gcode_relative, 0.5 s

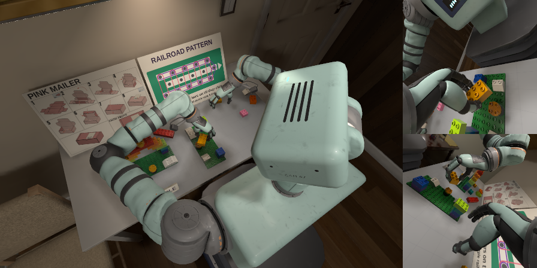R 454 -141 135, 0 0 -100, 17 99 0, 62, tips 12 1 105, 18 76 105, 3 77 105. L 354 9 115, -2 1 -100, 70 72 -1, 26, tips 12 -19 104, 19 -57 105, 3 -58 105. Base. Camera 35 232 798, 42 -28 -86, -50 -86 4

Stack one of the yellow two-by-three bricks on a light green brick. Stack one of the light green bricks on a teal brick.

T1 G91 G1 X11.7 Y-112.9 Z-29.5 A-0.2 B0.1 C-10.0 S62.8
T2 G91 G1 X37.8 Y-26.7 Z14.3 A0.0 B0.1 C20.9 S11.2
